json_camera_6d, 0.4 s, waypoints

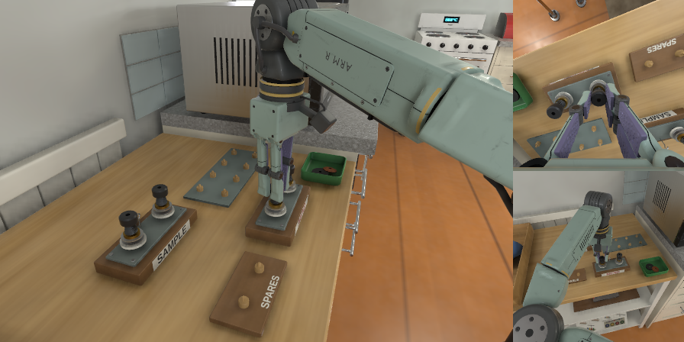R 34 21 547, -1 88 48, -62 37 -69, 23. Camera 369, 1 -88 -48
{"arm": {"position": [0.034, 0.021, 0.547], "rotation": [0.784, 0.304, -0.541, -0.620, 0.369, -0.692], "gripper": 0.023}}

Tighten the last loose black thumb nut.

{"arm": {"position": [0.034, 0.022, 0.547], "rotation": [0.760, 0.318, -0.566, -0.649, 0.357, -0.671], "gripper": 0.020}}
